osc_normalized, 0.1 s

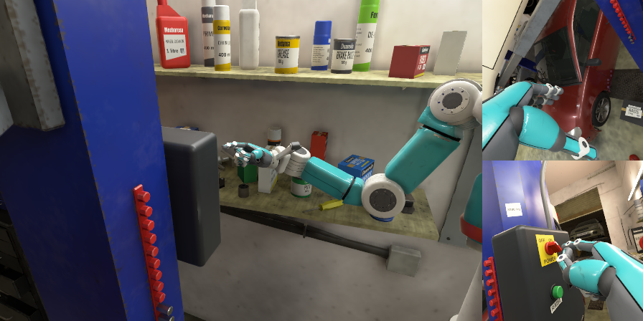R 346 -413 1410, 94 32 -11, 33 -80 50, 0, tips 22 51 62, 19 73 80, 4 26 42, -6 24 38, -15 25 36. L 252 -35 1629, 0 0 -100, -100 0 0, 63, tips 10 8 81, 14 -69 82, 3 -70 83, -8 -70 80, -19 -69 68. Camera 662 32 1646, -54 -74 -39, -81 59 -1

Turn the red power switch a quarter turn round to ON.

[0.063, -0.008, -0.001, 0.001, -0.009, -0.014, 1.00, 0.000, 0.000, 0.000, 0.000, 0.000, 0.000, 0.000, 0.000, 0.000, 0.000, 0.000, 0.000, 0.000, 0.000, 0.000, 0.002, 0.000, 0.000, 0.000, 0.000, 0.000, -1.00, 0.000, 0.000, 0.000, 0.000, 0.000, 0.000, 0.000, 0.000, 0.000, 0.000, 0.000, 0.000, 0.000, 0.000, 0.000]
